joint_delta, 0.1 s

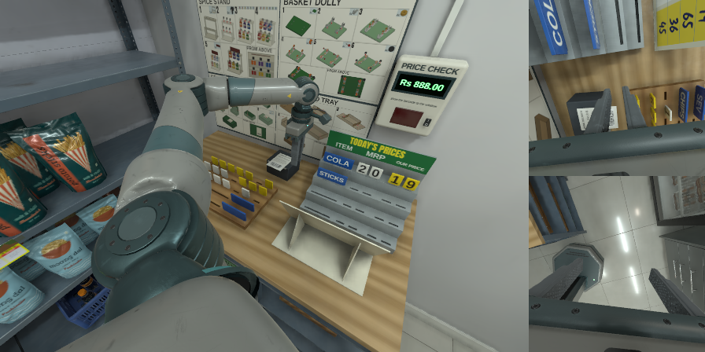R joints -14 130 20 118 -55 74 -145, 457 -390 351, 0 0 -100, 0 -100 0, 128. L joints 102 74 -103 96 -87 87 -43, 547 545 170, 0 0 -100, -91 -41 0, 22. Torso joints 765. Base. Head 57 41. Camera 100 72 639, 41 64 -65, 84 -54 0

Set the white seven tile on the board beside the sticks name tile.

R500501500500500500500500 L493587502528480503444501 B500500500
